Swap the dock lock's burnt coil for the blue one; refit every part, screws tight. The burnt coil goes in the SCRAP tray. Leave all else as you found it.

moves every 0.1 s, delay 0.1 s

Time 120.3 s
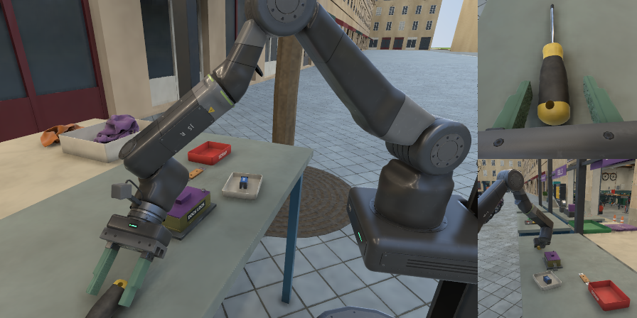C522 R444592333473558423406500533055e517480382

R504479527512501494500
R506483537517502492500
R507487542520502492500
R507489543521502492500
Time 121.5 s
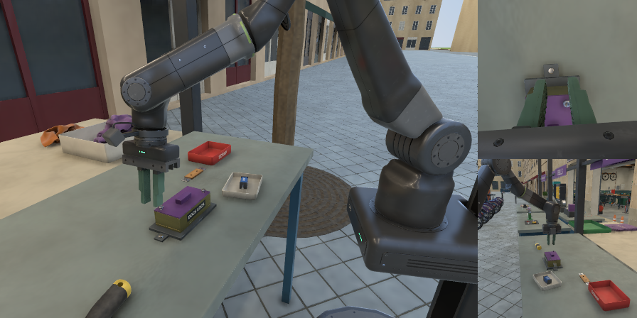C522 R451579383497600492409500542022e529467383

R503508515507501498500
hold
hold
R501500500
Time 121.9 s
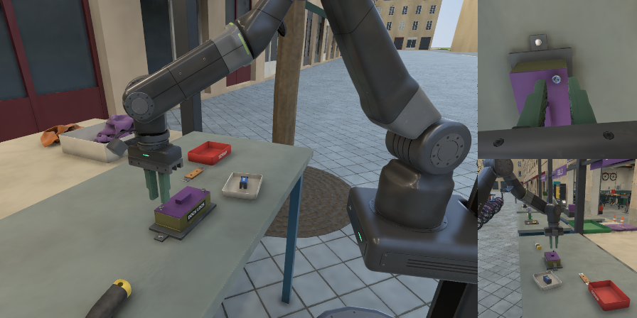C522 R452582388499600500410499543022e528469383

hold
hold
R502505500
R502511500
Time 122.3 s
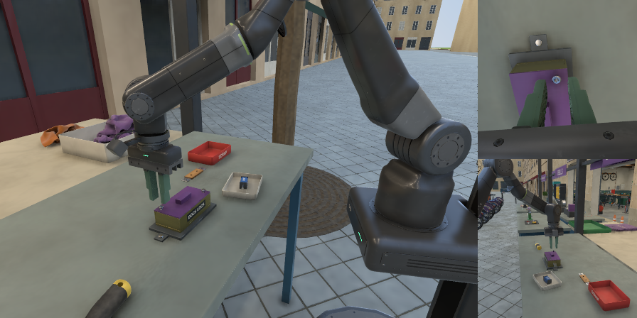C522 R452583388499600500410499543022e527469383

R501513501500500499500
R501510501
R501505500
hold
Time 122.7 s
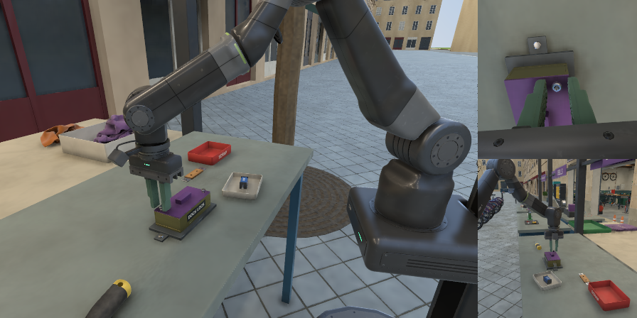C522 R452587388500600500410500543022e525471383

hold
R501499501500500500478
hold
hold
hold
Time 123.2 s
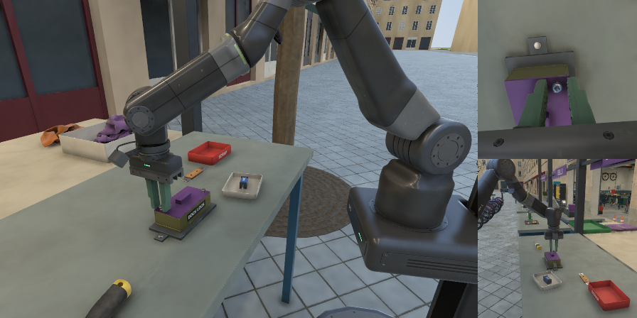C522 R452587388501600500410500543010e525471383

hold
hold
R501493500
R501486501
R502481507
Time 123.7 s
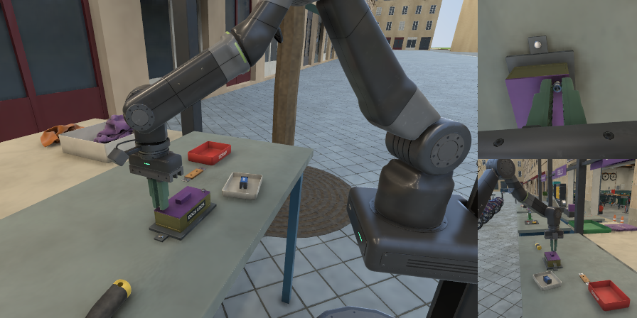C522 R452585388501600500410500543010e526470383

R503480516
R504483530
R505487542
R507492551
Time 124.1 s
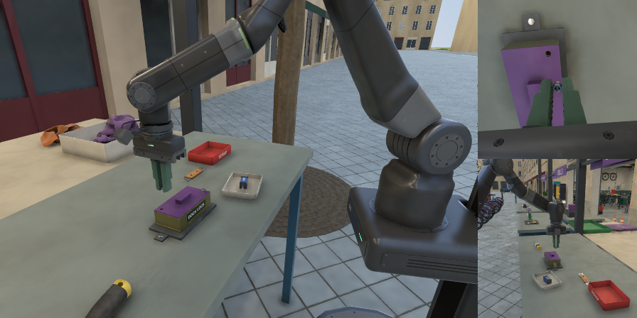C522 R454578400500600500410500543010e529466389

R508496554
R508499554
R507501553
R507504554
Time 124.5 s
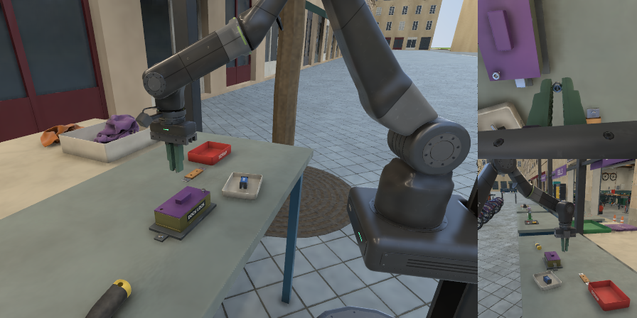C522 R457577421500600500410500543010e530466398

R507506554
R507509553
R507511552
R507515550
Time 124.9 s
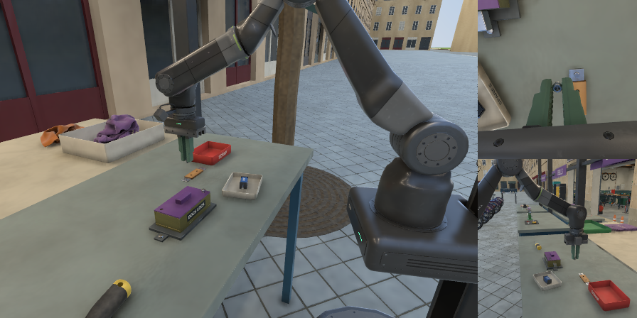C522 R460581447501600500410501543010e528470413

R506519546
R505523534
R504523521
R502514509
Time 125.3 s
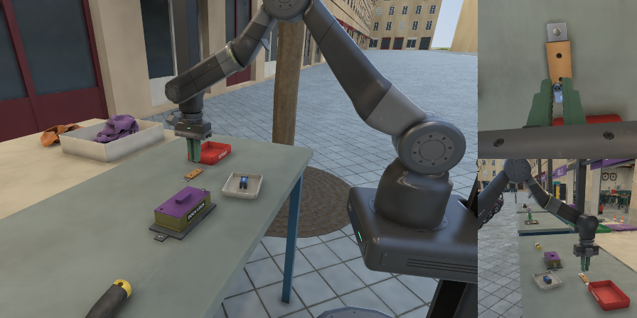C522 R462591463501600500410501543010e524477422

hold
hold
R501499499
hold
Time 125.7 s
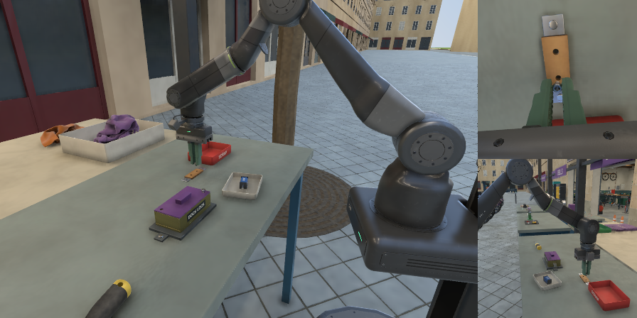C522 R462592464501600500410500543010e523477423

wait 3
R501505500500499501500
R501511502
R501515502
R501515500
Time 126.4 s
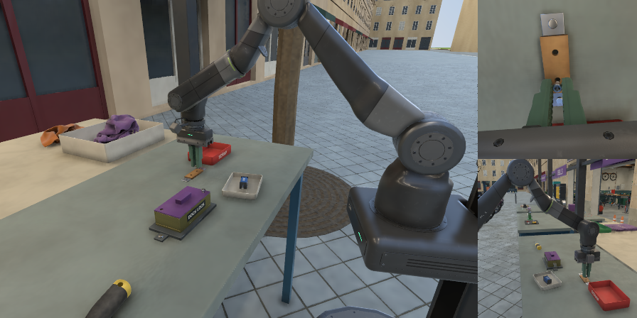C522 R462596464500600500410500543010e522479424

R501510499
hold
hold
R501500499500500500510
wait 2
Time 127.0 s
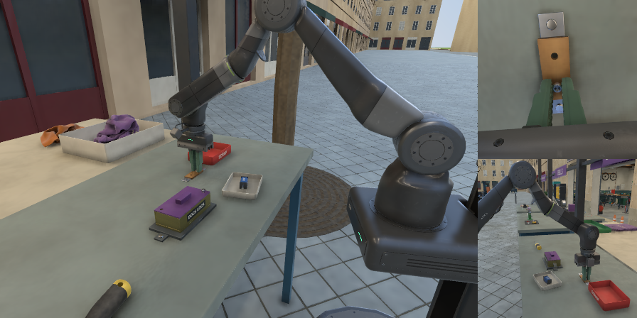C522 R462599464500600500409500543010e521480424

hold
hold
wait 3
R501495499
R501491499500500500503
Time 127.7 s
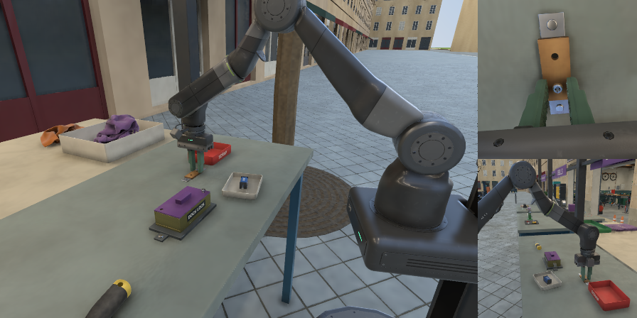C522 R462599464500600500409500543020e521481424

R502487496
R503485490
R505483479
R507481470
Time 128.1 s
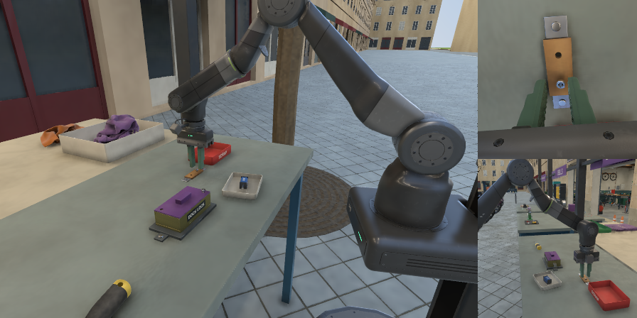C522 R463593461500600500410500543023e524475421

R510481461
R511482455
R512483452
R512485452
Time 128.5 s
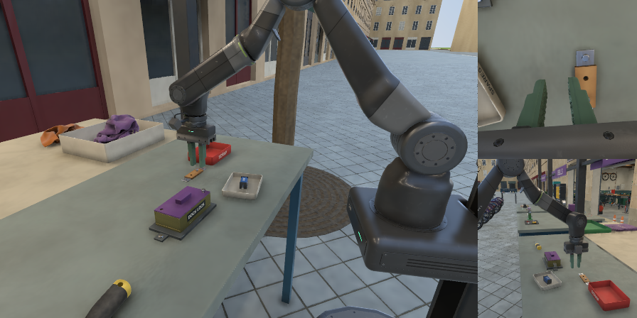C522 R467585444500600501409499543023e531466410

R512487452
R512488452
R512491452
R511495454
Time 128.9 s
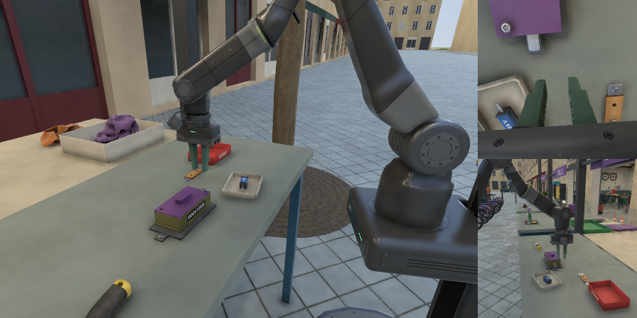C522 R471580422500600501410499543023e538459399

R509502464
R506508475
R504507488
R502502496
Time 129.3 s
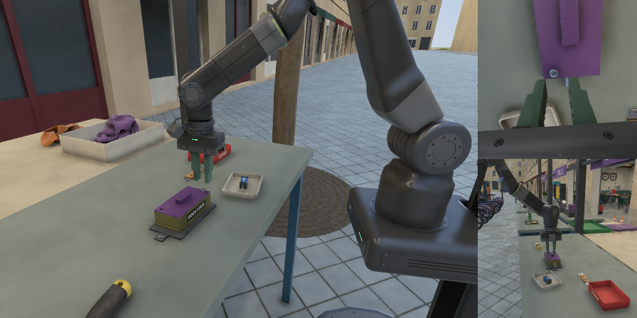C522 R474582408500600501409500542023e539459393

hold
hold
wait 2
R501500501
hold
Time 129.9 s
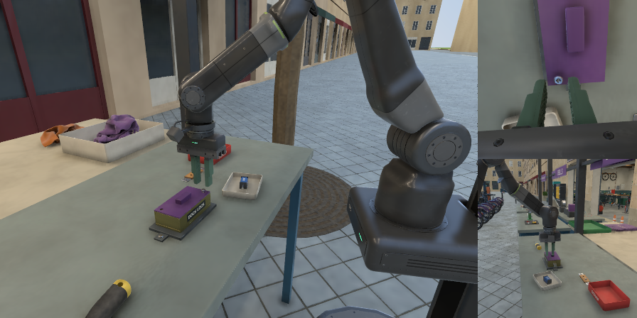C522 R475582408500600500409500543023e539459393

hold
hold
R501505501
R500511501
R500512500
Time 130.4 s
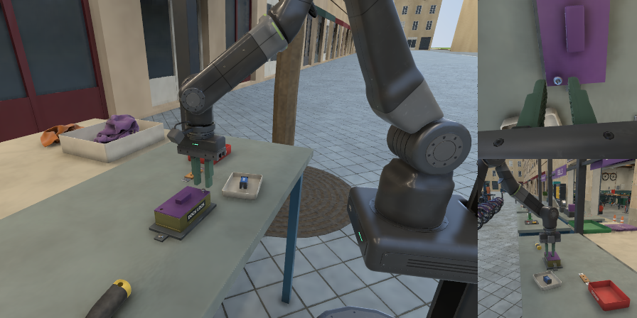C522 R474585408500600500409500543023e538460393

R501509500
R502505500
hold
hold
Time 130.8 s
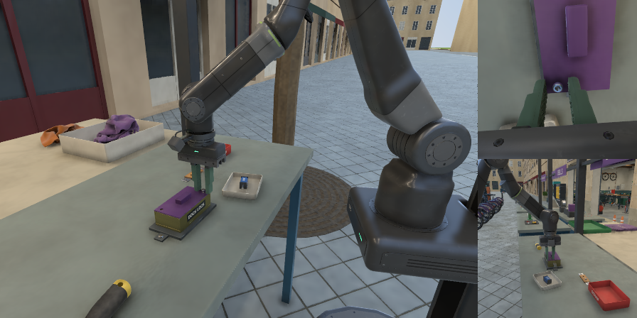C522 R475587408500600500409500543023e536461393

R500499500500501500477
hold
hold
hold
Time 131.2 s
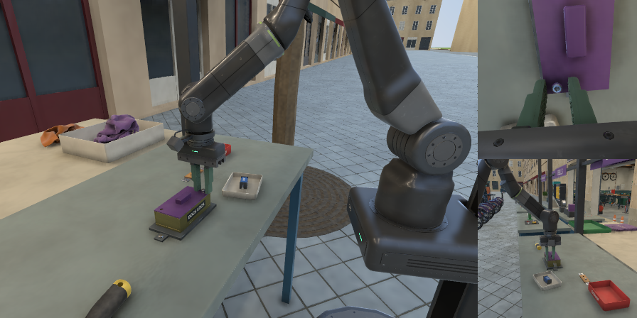C522 R474587408500600500410500543013e536461393

hold
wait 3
R501493500
R501487502
R499486508
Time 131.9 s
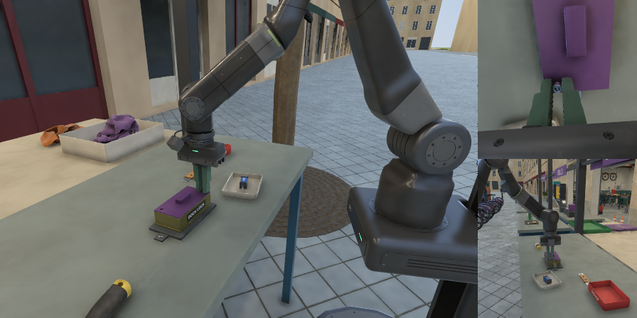C522 R474585408500600500410500543010e538460393

R496489516
R491493527
R488497538
R486501544
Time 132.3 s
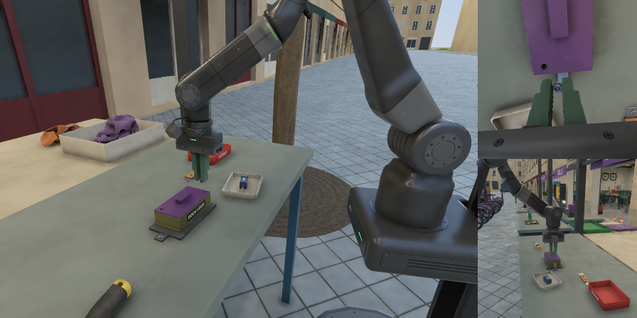C522 R471582417500600500410500543010e536461399

R485504547
R485506548
R485508547
R486510546
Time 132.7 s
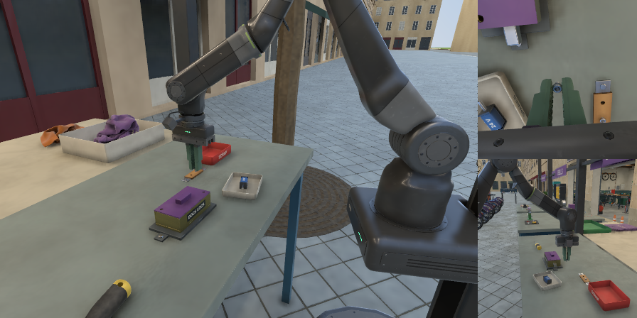C522 R465583436500600500410500543010e531466407

R486512543
R489515534
R493517523
R497510511
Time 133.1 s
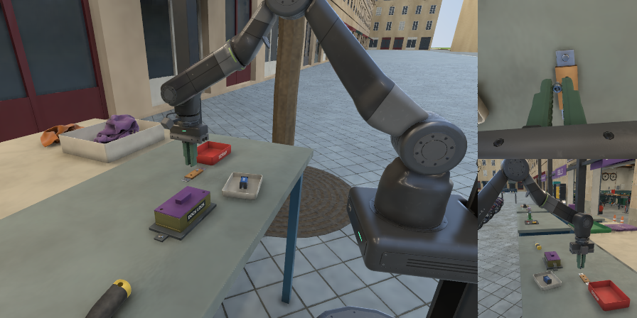C522 R459589454500600500410500543010e524475417

hold
R501499499
hold
hold
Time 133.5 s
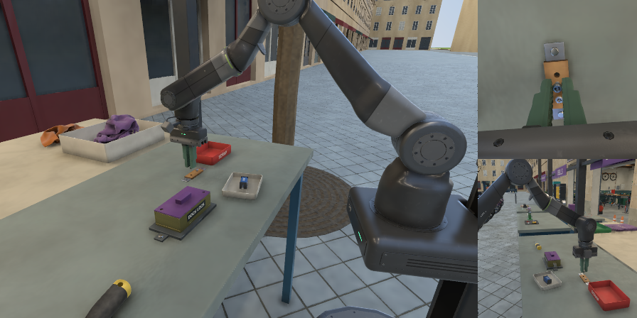C522 R458592457500600500410500543010e522477419

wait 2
R501498498
hold
R500499499
hold
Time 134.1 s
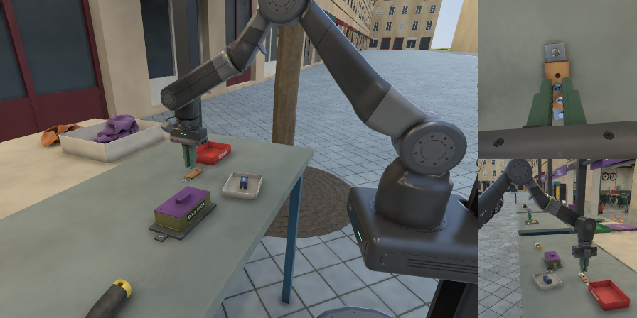C522 R458592457500600500410500543010e522477419

hold
R501505499
R501510499500499501500
R501512500
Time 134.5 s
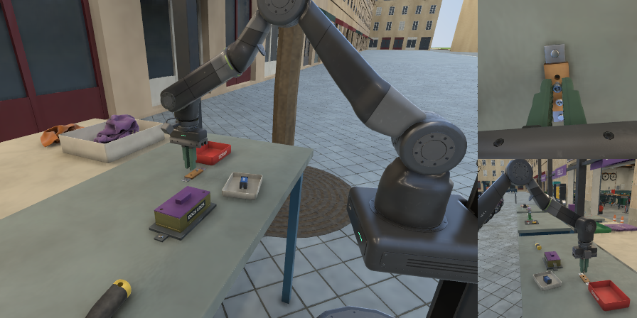C522 R458594457500600500410500543010e521478419

R501510500
R501509499
R501507499
hold
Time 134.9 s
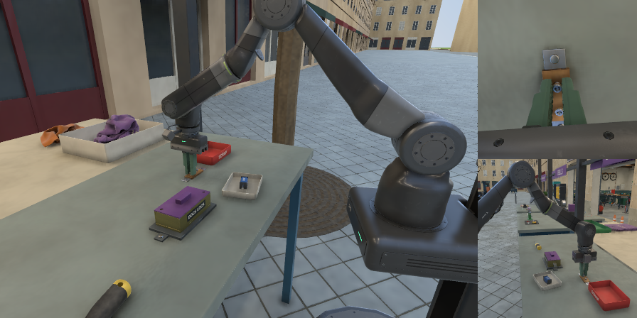C522 R458599457499600500409499543010e520480420

R501500500
hold
hold
R501500500500500500510
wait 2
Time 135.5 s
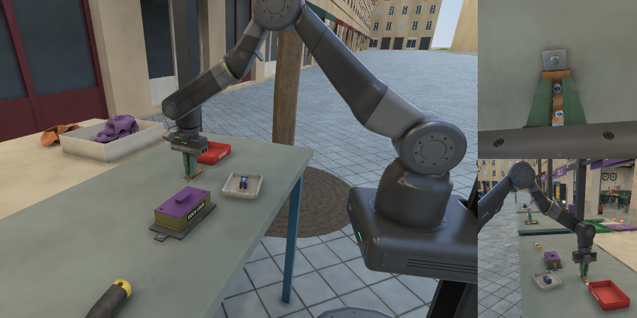C522 R458599457499600500409499542012e520480420

hold
hold
R501499499
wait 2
R500495499
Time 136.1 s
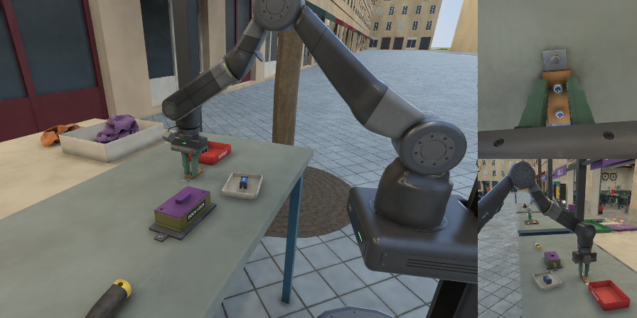C522 R458599457499600500409499543020e520480420

R501490499500500500520
R501486496
R502483491
R503479480
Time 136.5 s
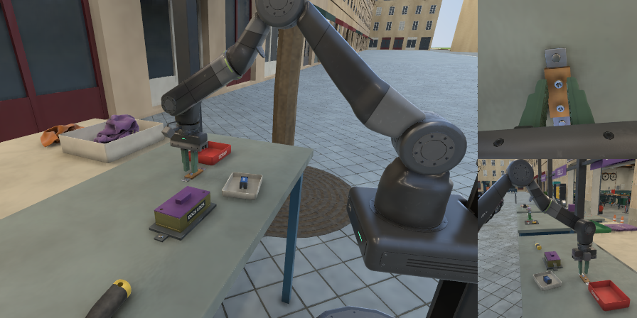C522 R458594455499600500409499542038e522477418

R504476469
R505475459
R505476454
R506479451
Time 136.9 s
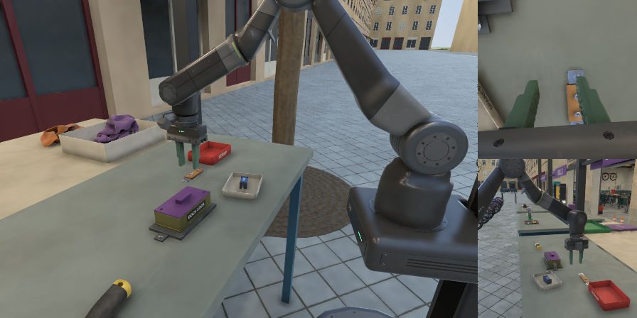C522 R460584441499600500409499543040e526471411

R506481450
R505483450
R505485450
R506488450
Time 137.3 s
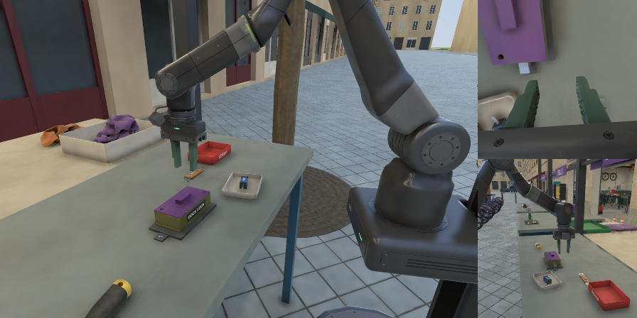C522 R462576416499600500409499543040e535462397

R506491452
R505499461
R504507472
R502507486
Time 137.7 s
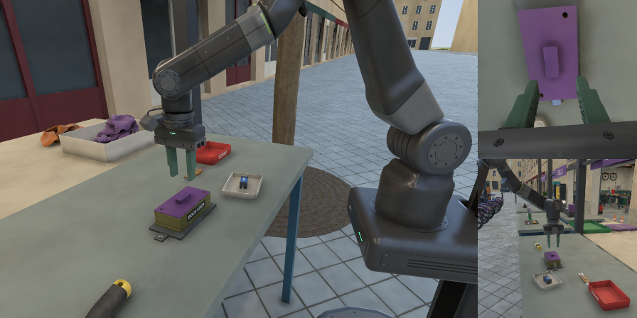C522 R464575399499600500409499543040e537460389

hold
hold
hold
hold
